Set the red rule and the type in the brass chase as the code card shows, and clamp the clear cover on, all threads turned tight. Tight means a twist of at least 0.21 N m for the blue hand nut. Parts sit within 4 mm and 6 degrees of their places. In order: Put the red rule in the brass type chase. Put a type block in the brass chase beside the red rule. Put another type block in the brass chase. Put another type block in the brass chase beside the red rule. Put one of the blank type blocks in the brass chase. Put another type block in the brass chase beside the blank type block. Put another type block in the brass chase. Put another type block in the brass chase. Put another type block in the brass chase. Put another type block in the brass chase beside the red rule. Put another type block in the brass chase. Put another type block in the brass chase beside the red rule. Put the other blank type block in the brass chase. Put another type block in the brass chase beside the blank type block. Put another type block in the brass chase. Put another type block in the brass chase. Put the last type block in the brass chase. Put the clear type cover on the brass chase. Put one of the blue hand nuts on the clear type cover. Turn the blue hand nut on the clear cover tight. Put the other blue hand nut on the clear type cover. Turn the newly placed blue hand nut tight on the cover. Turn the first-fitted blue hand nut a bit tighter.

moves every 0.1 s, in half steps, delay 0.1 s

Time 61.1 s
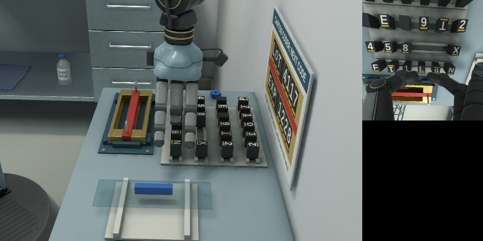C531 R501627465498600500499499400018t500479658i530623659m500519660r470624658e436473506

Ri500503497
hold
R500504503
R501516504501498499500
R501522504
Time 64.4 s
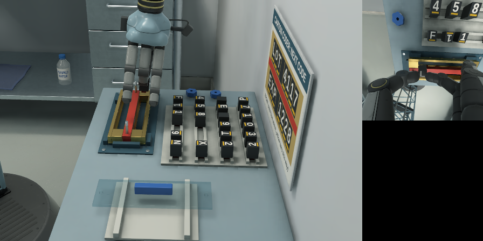C531 R481622501490600500499499400013t500481658i530604673m500517660r470607670e428458529

Rm500493497r500494503
R500504500t500504498
R497508500m500494498r500497501
R497512500500502500500r500497501
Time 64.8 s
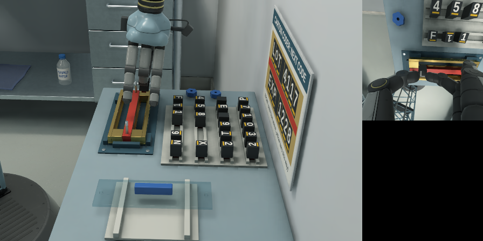C531 R481623501490600500499500400013t500481658i530604673m500517660r470599675e429458529

R497512500i500505497
R497510500t500503498m500495497r500500499
R497510500i500506496r500502499
R499512499r500504498
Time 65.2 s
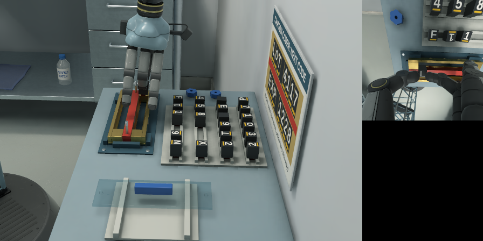C531 R480625501490600500498500400012t500481658i530606671m500517660r470596676e430460528

R501512499
R501510499i500503498r500503499
R500508500
R500508500
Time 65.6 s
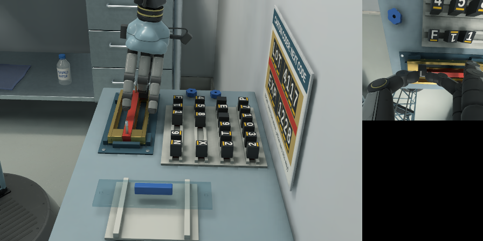C531 R480628501490600500498500400013t500481658i530609670m500516660r470600674e431461528

Ri500502498m500496498r500501499
R500506500502500496500
R497508500500500489500
R494510497500500486500t500503499r500501499
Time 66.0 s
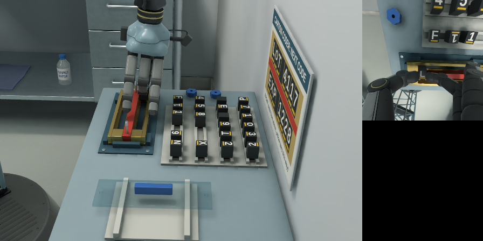C531 R480629502491600500498500400013t500481658i530609670m500517660r470601673e431462527

R494510500503500489500
R496510498503500492500i500506496r500501500
R497510503503500494500
R498506504504500496500
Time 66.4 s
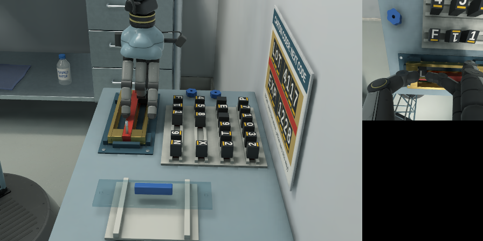C531 R480631501499600501498501400013t500481658i530606671m500517660r470602672e430461522

R498504504
hold
hold
Rt500501499i500501499m500498499r500499501
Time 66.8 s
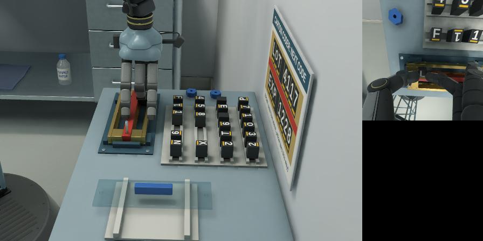C531 R479632502501600502498502400012t500481658i530611668m500517660r470605671e430461521

R500500500t500500499i500499500m500499500r500499500
R499496501t500499500i500501500m500501500r500499500
R500492500t500499500i500502499
R500472500t500498500m500502500
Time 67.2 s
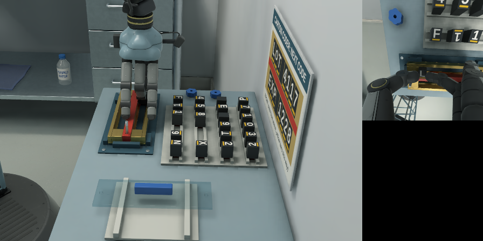C531 R479632502501600502498502400013t500481658i530607671m500517660r470605671e430460521

R503450497501492501500t500498500i500506496m500502500r500506497
R517446489499460499500i500509493r500513492
R536460477499424496500r500515490
R547480468499404496500i500509492r500513490
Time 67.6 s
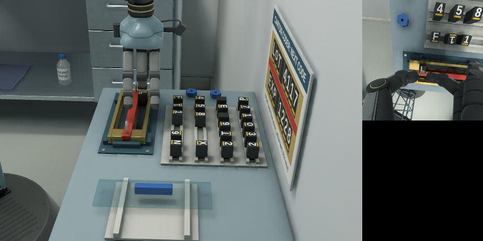C531 R481623501501600503510502401016t500479658i530614666m500519660r470610668e425455520

R550492469497398494500i500509492r500509493
R550498471497396494500i500509492
R550500471496396493500i500507494
R549502470494396494500i500506494r500501499
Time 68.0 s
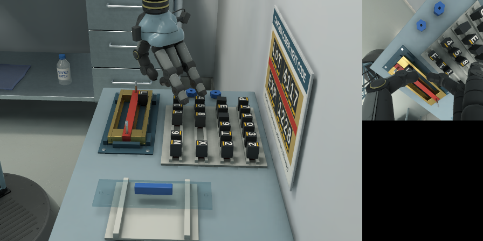C531 R491621495503600502574499433017t500479658i530618663m500519660r470624658e424457508

R549502470494396494500i500503497
R550500471494398494500i500505496
R550500469493398493500i500503497
R553500469492398494500i500503497
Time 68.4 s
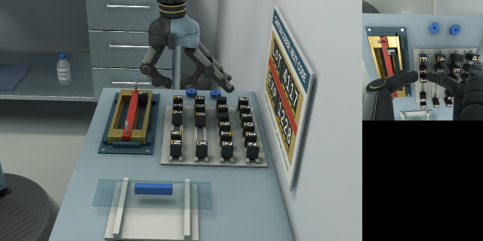C531 R502621489506600502600494503017t500479658i530619662m500519660r470624657e424463494

R557500464490400496500i500505496
R570500458490406496500i500503497
R582502449492412494500i500503497
R589502448493416496500i500505496
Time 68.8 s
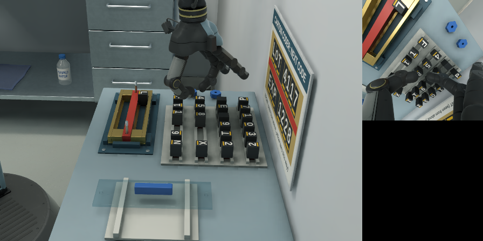C531 R515621481508600500572494569017t500479658i530620661m500519660r470625657e425472481

R590502447492420497500i500503497
R585504449490424496500i500503497
R574514456492434494500i500505496
R559526466493448496500i500505496
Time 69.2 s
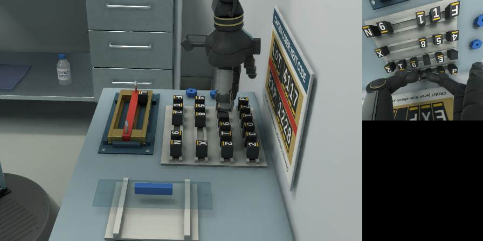C531 R533621470510599500521497598017t500479658i530619662m500519660r470625657e429489470

R534534481494470497500i500505496
R511532495i500505496
hold
R499504501
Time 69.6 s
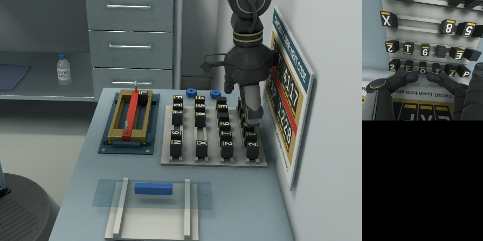C531 R542627465511599500496500600017t500479658i530623659m500519660r470625657e433501467

hold
R499500501500500500500
R500502500
R504510502
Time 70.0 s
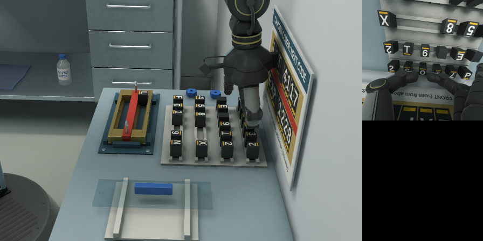C531 R541628465512599500496501600017t500479658i530625657m500519660r470625657e433501467

R506516503501498501500
R503516503
R500512500
R500508500
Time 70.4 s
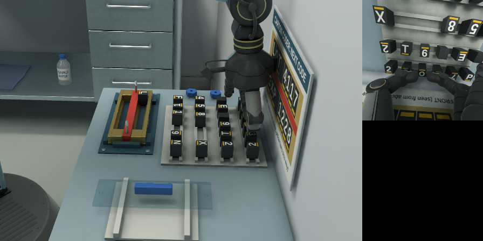C531 R542631466511599500495500600017t500479658i530625657m500519660r470625657e435504467

R500506500
Ri500499501
R499504499
hold
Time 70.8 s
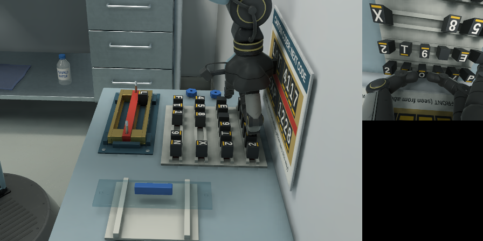C531 R542631466511599501495500600017t500479658i530626656m500519660r470625657e435504467

hold
Ri500498502
Rt500501500m500499501
Rt500505500i500499501m500496501
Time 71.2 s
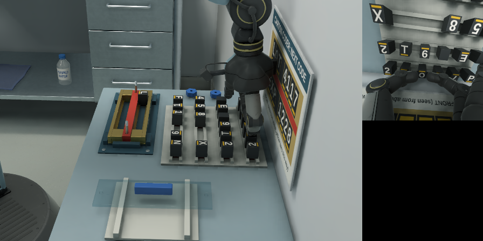C531 R542632466511599501495500600017t500479658i530626656m500519660r470625657e435505467

R499506501
Rt500505500m500495500
R500508500t500500499m500498499
R499508499t500502498i500497503m500495498r500497503
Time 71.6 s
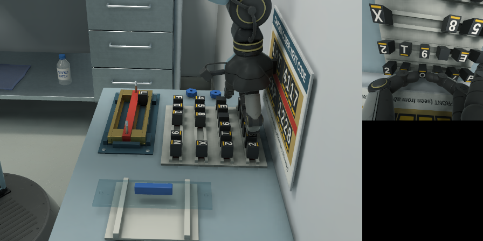C531 R542631466512599501495500600012t500481659i530625656m500516660r470625657e435505467

R499502499t500504496i500493506m500493496r500493506
R500484500i500490508r500493506
R497462503t500506497i500492507m500493497r500492506
R479434512i500492506r500492506
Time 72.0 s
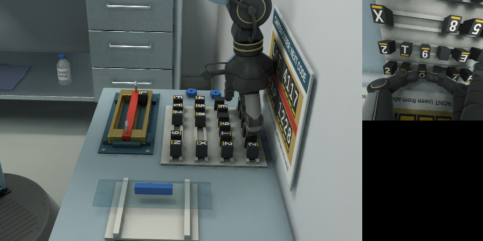C531 R542631466511599501495500600013t500480658i530619662m500516660r470619662e435504467

R454422522499502501500i500492506r500492506
R423442535500502503500i500492505r500492505
R399476547500504506500i500492505r500492505
R386496554501504507500i500494504r500492505
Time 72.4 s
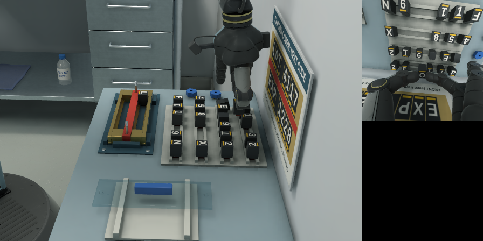C531 R533618470511599500496501600012t500481658i530610669m500516660r470611668e428488468

R386498557501504507500i500493504r500492505
R386498557501504507500
R386500557500502508500i500497501r500496502
R386500557500502508500i500497501
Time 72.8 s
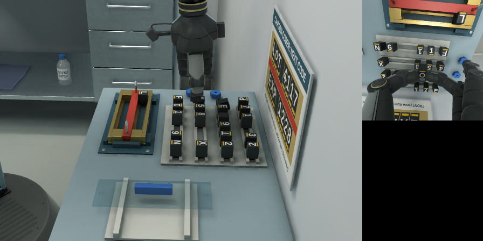C531 R509617482508600499499501600012t500481658i530602674m500516660r470601674e419471472

R390500556501504507500
R403504549i500496502r500498500
R420512541500502506500i500496502r500498501
R450522526
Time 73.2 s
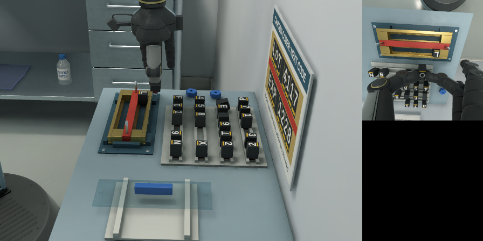C531 R486617493504600499501501600012t500481658i530599675m500516660r470599675e412459479

R477530511501500504500i500497501r500497501
R493522501
hold
hold
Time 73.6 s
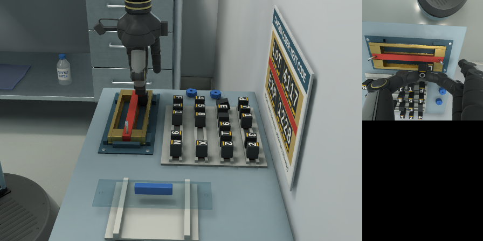C531 R480622496502600499501501600012t500481658i530595676m500516660r470595676e413459481

R501500501
hold
hold
R500500500
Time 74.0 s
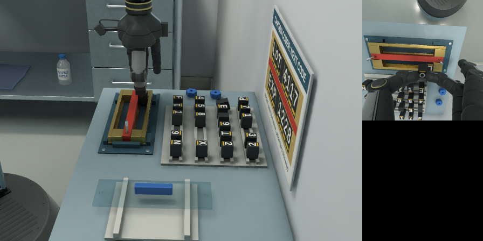C531 R480623496502600499501501600012t500481658i530594676m500516660r470595676e414459481

hold
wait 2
R500500500t500505497
R501504499501500499500t500504497m500494497
R503508500504500499500t500503498i500502499m500495498r500501500
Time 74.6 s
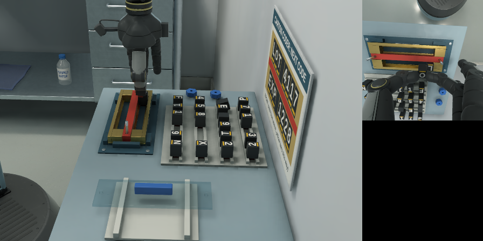C531 R480623496502600499501501600012t500481658i530594676m500516660r470595676e414459481

R503510500506500497500i500504498m500496498r500504498
R503512500506500497500i500507497r500506497
R501512499506500497500t500502499i500508496r500508496
R501512499i500508496m500497499r500508496
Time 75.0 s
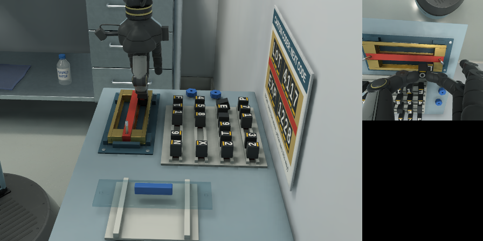C531 R481625496503600503501497600012t500481658i530599674m500516660r470599674e414461478

R500510497i500507496r500507496
R500510500i500506496r500506496
R500510500i500505497r500505497
R500510500i500504498r500504498
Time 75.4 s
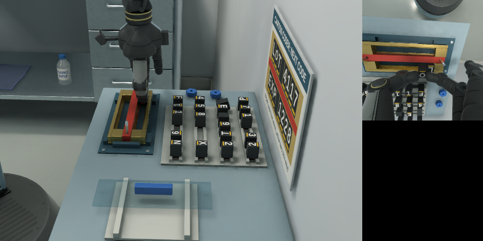C531 R481627496504600504501496600012t500481658i530607670m500516660r470607670e415463476

R501506501
R501504501499500499500i500502499r500502499
R500506500499500493500
R496508498500500489500i500501499r500501499
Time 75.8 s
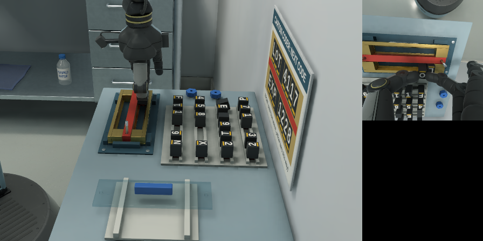C531 R481629496505600503501497600012t500481658i530611668m500516660r470611668e416464477

R493508498502500487500
R493506498503500486500
R496506504504500490500
R498506504504500496500
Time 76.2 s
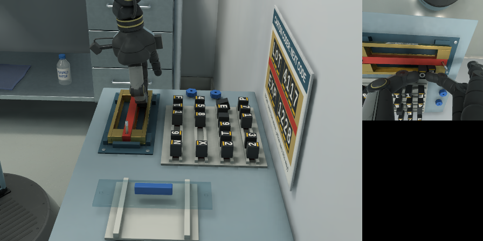C531 R480631496514599505501495600012t500481658i530612667m500516660r470611667e415462478

hold
R500502500
R499500501
hold
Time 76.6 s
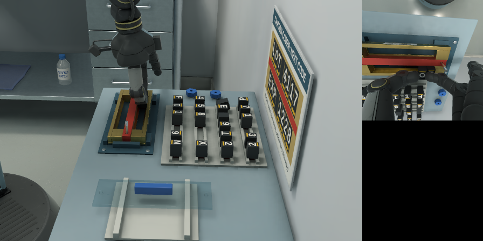C531 R480631497514599507501493600012t500481658i530612667m500516660r470611667e415463477

Rt500501499m500498499r500501500
Rt500501500m500499500
R500498500t500499500m500501500r500499500
R500496500
R500492500t500498500m500502500r500499500
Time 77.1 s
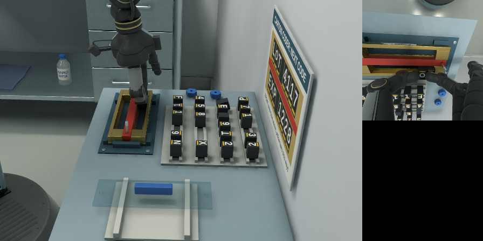C531 R480631497514599507501493600013t500480658i530612667m500516660r470612667e415463477

R501472499i500505496m500503500r500506496
R507452493i500509493r500509494
R537450470498502504500i500510492r500510493
R571464441498502507500i500508494r500508494
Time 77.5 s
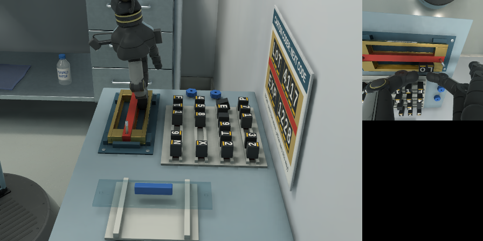C531 R481626496514599506501493600017t500479658i530615664m500519660r470615664e411460476

R595484420498502510500i500505496r500505495
R599496416497504511500
R599500416496504510500i500501499r500501499
R602500419494502508500i500501499r500505496
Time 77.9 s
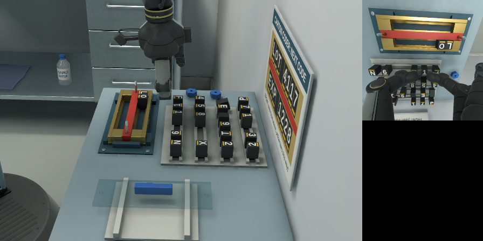C531 R498621482508600505503495600018t500479658i530623658m500519661r470621660e413469467

R599502416494502508500r500505496
R597502419494504508500e551584493
R586508428493502507500e551584498
R572514442494502506500
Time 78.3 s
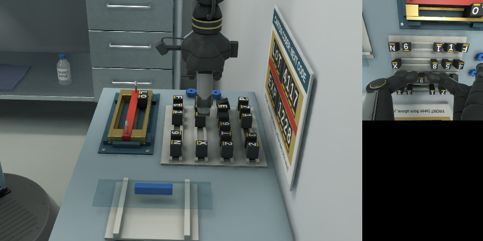C531 R518621464500600502505498600018t500478658i530624657m500519661r470624657e423486463

R545524463
R520532483
R504524496
Rr500502498
